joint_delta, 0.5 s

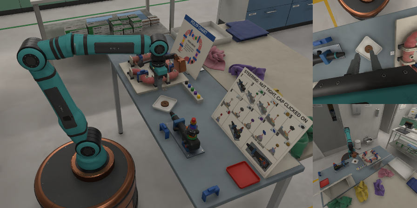R joints 36 -19 113 1 87 -18, 382 -232 1005, 0 1 -100, 32 95 1, 28. Base. Camera -420 -1108 1848, 52 58 -63, 74 -67 0

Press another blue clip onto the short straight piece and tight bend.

R674552441495503321500 B500500500
